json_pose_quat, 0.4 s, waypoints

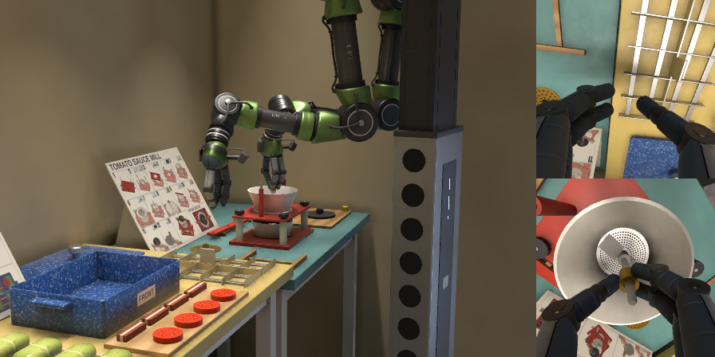R 357 46 170, -7 5 -100, -87 49 8, 9, tips 0 -13 145, 12 14 146, -12 13 146. L 282 454 192, 0 0 -100, -21 98 0, 23, tips 0 20 145, 12 -20 146, -12 -20 146. Base. Camera -736 1902 536, 51 -85 -16, -86 -51 0
{"right": {"position": [0.357, 0.046, 0.170], "rotation": [0.017, 0.502, -0.864, -0.038], "gripper": 0.009, "thumb": [0.000, -0.013, 0.145], "index": [0.012, 0.014, 0.146], "middle": [-0.012, 0.013, 0.146]}, "left": {"position": [0.282, 0.454, 0.192], "rotation": [0.001, 0.106, -0.994, 0.002], "gripper": 0.023, "thumb": [0.000, 0.020, 0.145], "index": [0.012, -0.020, 0.146], "middle": [-0.012, -0.020, 0.146]}, "base": [0.000, 0.000, 0.000]}

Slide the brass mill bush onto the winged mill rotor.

{"right": {"rotation": [0.017, 0.502, -0.864, -0.031], "gripper": 0.020, "thumb": [0.000, -0.020, 0.145], "index": [0.012, 0.021, 0.146], "middle": [-0.012, 0.020, 0.146]}, "left": {"position": [0.282, 0.453, 0.192], "rotation": [0.002, 0.106, -0.994, 0.000], "gripper": 0.024, "thumb": [0.000, 0.021, 0.146], "middle": [-0.012, -0.019, 0.146]}}
